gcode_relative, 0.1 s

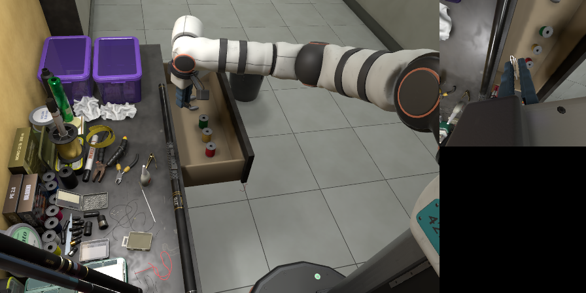R 355 -562 764, 5 -10 -99, -80 -60 2, 12. Camera 446 64 1344, -21 -61 -77, -97 21 10

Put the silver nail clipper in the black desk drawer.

G91 G1 X-2.9 Y0.1 Z-16.9 A-1.6 B-1.7 C3.2 S8.7
